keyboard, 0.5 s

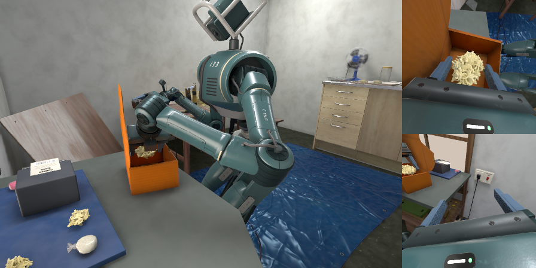R -271 213 1076, -59 16 -79, -78 -37 51, 110. L -172 273 677, -25 74 62, 93 0 37, 74. Base. Camera 358, 0 31 95, 100 -1 0

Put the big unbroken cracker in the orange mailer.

L> a5 f51 w11 x1
